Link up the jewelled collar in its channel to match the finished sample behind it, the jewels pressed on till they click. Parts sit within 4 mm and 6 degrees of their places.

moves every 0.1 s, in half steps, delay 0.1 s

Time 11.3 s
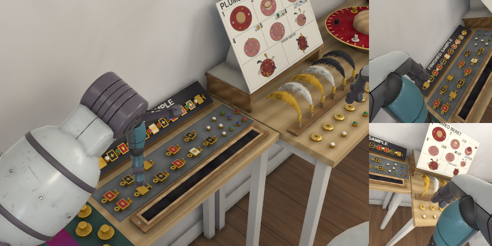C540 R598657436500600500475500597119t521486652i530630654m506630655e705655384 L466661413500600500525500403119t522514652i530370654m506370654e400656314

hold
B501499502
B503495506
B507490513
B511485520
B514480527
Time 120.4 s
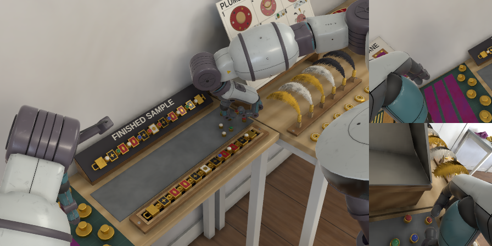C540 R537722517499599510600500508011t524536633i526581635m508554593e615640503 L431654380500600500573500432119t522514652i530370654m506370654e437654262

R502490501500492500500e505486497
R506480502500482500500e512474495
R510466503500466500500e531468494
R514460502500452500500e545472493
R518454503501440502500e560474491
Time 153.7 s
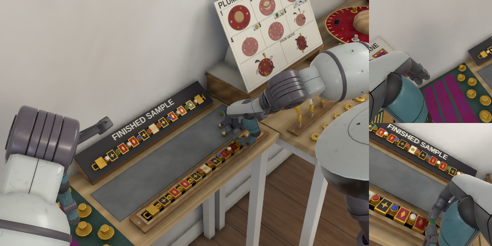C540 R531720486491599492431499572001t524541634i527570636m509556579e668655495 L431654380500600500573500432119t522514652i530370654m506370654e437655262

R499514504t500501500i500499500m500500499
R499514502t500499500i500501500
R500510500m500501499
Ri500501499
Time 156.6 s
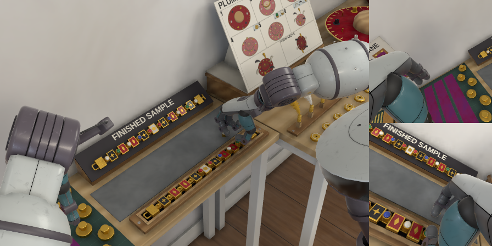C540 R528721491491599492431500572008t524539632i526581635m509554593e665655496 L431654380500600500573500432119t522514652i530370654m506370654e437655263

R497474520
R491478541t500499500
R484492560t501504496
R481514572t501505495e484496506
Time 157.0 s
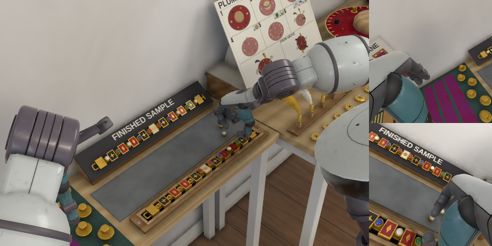C540 R528717494491599492431500572017t523530638i526581635m509554593e665654496 L431654380500600500573500432119t522514652i530370654m506370654e437655263

R481528572
R486530554500500500500
R491526535t500501500
R496514515
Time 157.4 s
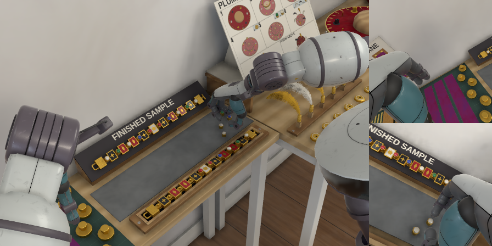C540 R524720507492599492431500572012t524535633i526581635m509554593e662654498 L431654380500600500573500432119t522514652i530370654m506370654e437655263

hold
R500500500
hold
hold
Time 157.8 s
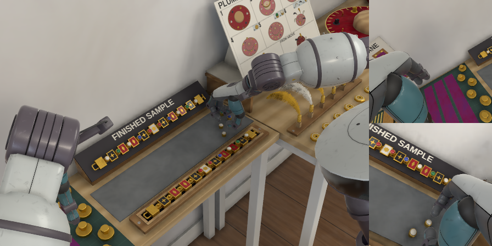C540 R523722510492599492431500572011t524536634i526581635m509554593e661654498 L431654380500600500573500432119t522514652i530370654m506370654e437655263

R493506504
R487512509
R487522509
R492528506t500501500i500498500
R497524503t500504500i501495500
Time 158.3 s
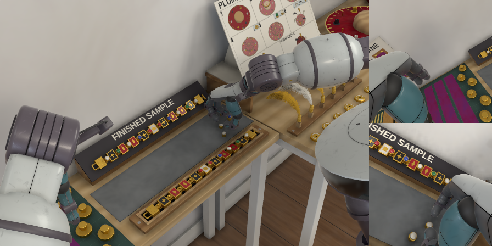C540 R521724512492599492431500572011t524536634i526581635m509554593e659655499 L431654380500600500573500432119t522514652i530370654m506370654e437655262

R500518500
Ri501495500
Ri500495500
Rt500501500i500495500
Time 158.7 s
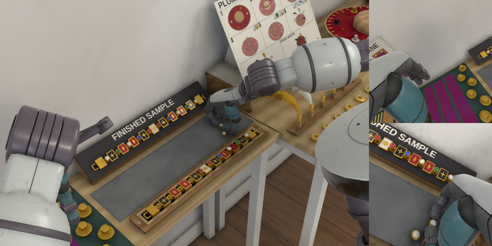C540 R521728512492599492431500572005t524539633i527576635m509554593e658656499 L431654380500600500573500432119t522514652i530370654m506370654e437655263

Rt500502500i500495500
Rt500504500i501495500
Rt500500499i500499500
Rt500502498i500498498m500500498
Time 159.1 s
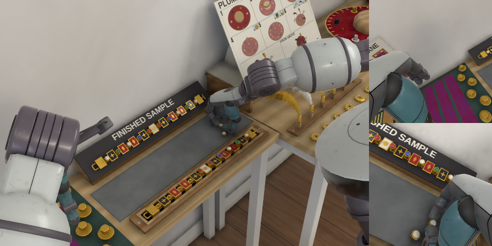C540 R521728512492599492431500572002t524540633i527571635m509554593e658656499 L431654380500600500573500432119t522514652i530370654m506370654e437655262

Rt501505498i501496497m500499496
Rt501506498i501495497
R500496500t501507498i501494498m500500496
R502488501m500500496
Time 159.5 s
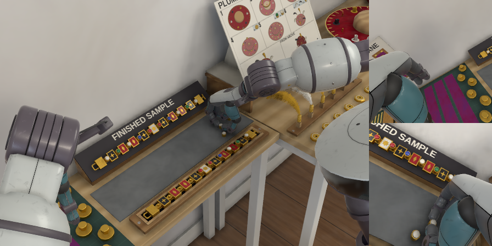C540 R521728512492599492431500572000t525542632i527570635m509553589e658656499 L431654380500600500573500432119t522514652i530370654m506370654e437655262

R499474502t500505499i501495498m500500496
R500464500t500502500i501497499m500500496
R498456493m500500496e502480499
R492456483
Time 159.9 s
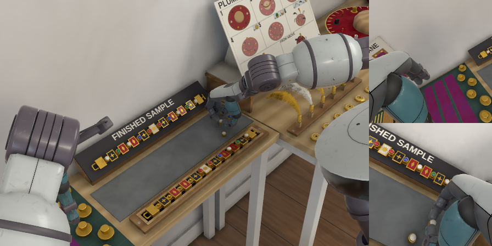C540 R521723512492599492431500572000t524541633i528570635m509554584e659655499 L431654380500600500573500432119t522514652i530370654m506370654e437655262

R479458461m500501498
R466466435
R457476414
R450490400i500497498e435478518
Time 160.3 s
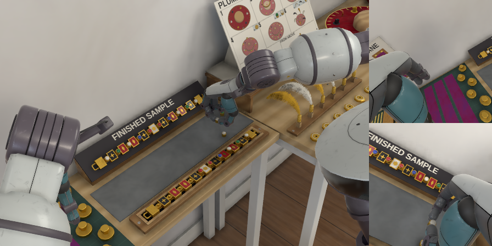C540 R517715505491599492431499572001t524541633i528570636m509554582e656652500 L431654380500600500573500432119t522514652i530370654m506370654e437655263

R447498395t501504498i500496498m500501499
R445500394m500501498
R445502394t501505498i501495498
R445500394t500506498i501494497m500500498e397482512
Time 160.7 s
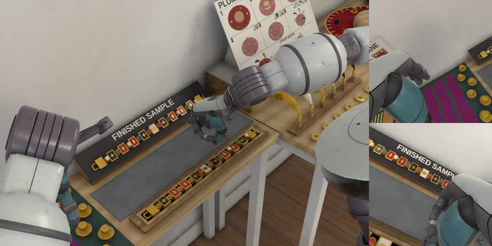C540 R507714484492599493431500572001t525542633i527570635m509555581e641648503 L431654380500600500573500432119t522514652i530370654m506370654e437655262

R447500395e393480507
R448500393t501506498e389482504 Le500500500
R449508395500498500500t501507498i501493497e385492498
R453524403e386504494
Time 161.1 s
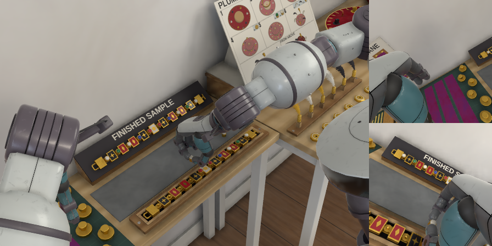C540 R496714459492599493431500572000t524542633i527570635m509555579e620645504 L431654380500600500573500432119t522514652i530370654m506370654e437654262

R458524425e408508494
R473528447e435512495
R487520472e460508494
R495508488
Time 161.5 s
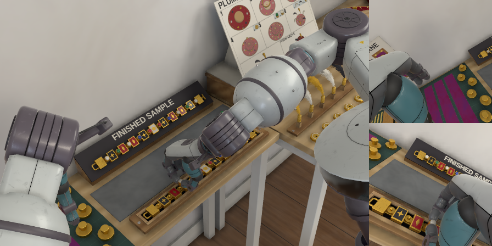C540 R489719446493599493430500572000t524542633i527570636m509555579e601646503 L431654380500600500573500432119t522514652i530370654m506370654e437655263

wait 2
R500500500
hold
R499504504
R498510508t501505498i501494497
